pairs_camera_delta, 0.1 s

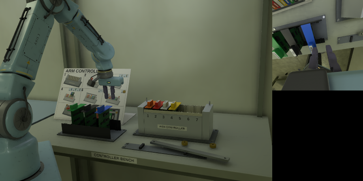R -127 24 1230, 7 95 30, 93 5 -37, 21. Camera 482, -5 -97 -23

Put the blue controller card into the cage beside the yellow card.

position x=-33 y=+3 z=+3 rotation rx=+0.5 ry=+0.0 rz=-0.1
